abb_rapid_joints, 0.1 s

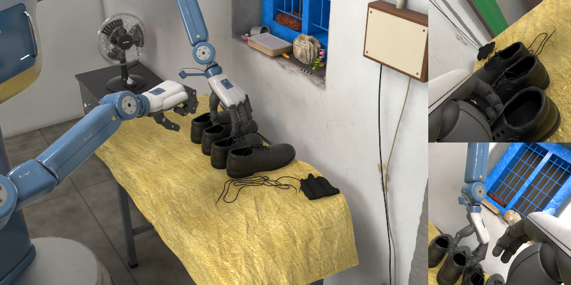R joints 46 22 -77 112 28 -31 23, 547 263 947, 18 52 -84, 28 79 55, 51, tips 21 30 177, 34 103 178, 9 102 178, -14 57 94, -30 56 84. L joints -64 114 9 105 -36 -7 134, 581 513 778, -3 -3 -100, -94 35 1, 68, tips 21 -18 177, 30 -107 178, 5 -109 178, -18 -107 173, -39 -104 155. Torso joints 442. Camera 1296 -1080 1758, -37 78 -51, 91 41 -4
T_ROB_R: MoveAbsJ [46.5,21.6,-77.0,112.4,28.5,-31.5,23.0], vmax, fine, tool0;
T_ROB_R: g_MoveTo 50.7;
T_ROB_R: Set_thumb [21.5,30.4,176.7];
T_ROB_R: Set_index [33.6,102.7,177.6];
T_ROB_R: Set_middle [8.8,102.0,178.2];
T_ROB_R: Set_ring [-14.1,57.1,94.1];
T_ROB_R: Set_little [-30.0,55.5,84.4];
T_ROB_L: MoveAbsJ [-64.2,114.4,8.9,104.6,-36.4,-7.3,134.5], vmax, fine, tool0;
T_ROB_L: g_MoveTo 68.2;
T_ROB_L: Set_thumb [21.4,-18.4,176.7];
T_ROB_L: Set_index [29.7,-106.7,178.3];
T_ROB_L: Set_middle [5.3,-109.2,178.1];
T_ROB_L: Set_ring [-17.8,-106.7,172.9];
T_ROB_L: Set_little [-38.8,-104.2,154.9];
Set_torso [441.5];

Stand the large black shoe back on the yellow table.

T_ROB_R: g_MoveTo 50.5;
T_ROB_R: Set_thumb [21.4,30.6,176.5];
T_ROB_R: Set_index [33.8,103.0,177.6];
T_ROB_R: Set_middle [8.7,102.2,178.1];
T_ROB_R: Set_ring [-14.1,57.2,94.3];
T_ROB_R: Set_little [-29.6,55.5,84.4];
T_ROB_L: MoveAbsJ [-64.1,114.6,8.7,104.7,-36.2,-7.3,134.4], vmax, fine, tool0;
T_ROB_L: g_MoveTo 54.7;
T_ROB_L: Set_thumb [21.4,-25.4,176.2];
T_ROB_L: Set_index [29.8,-102.7,177.8];
T_ROB_L: Set_middle [4.9,-107.2,177.6];
T_ROB_L: Set_ring [-17.8,-106.3,172.8];
T_ROB_L: Set_little [-38.7,-104.1,154.9];
